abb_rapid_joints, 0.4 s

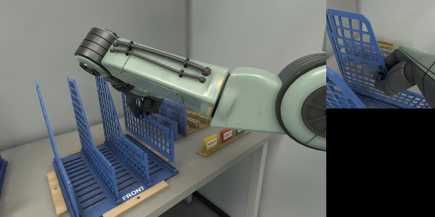R joints -30 15 92 -50 -100 116, 627 109 137, 48 -5 -87, 2 -100 7, 0, tips 19 46 148, 31 64 150, 9 64 150, -13 52 67. Torso joints 675. Camera 134 346 325, 80 -52 -31, -56 -83 -5
MoveAbsJ [-30.2,15.3,91.5,-50.0,-99.8,115.6], vmax, fine, tool0;
g_MoveTo 0.0;
Set_thumb [19.5,45.6,148.3];
Set_index [30.9,64.2,150.0];
Set_middle [8.6,64.3,150.0];
Set_ring [-13.4,52.1,67.4];
Set_torso [675.0];

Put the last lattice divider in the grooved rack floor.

MoveAbsJ [-30.3,15.2,90.7,-49.9,-99.2,116.4], vmax, fine, tool0;
Set_thumb [20.5,55.3,145.4];
Set_index [30.0,59.7,148.5];
Set_middle [7.7,60.2,147.8];
Set_ring [-13.4,52.2,67.4];
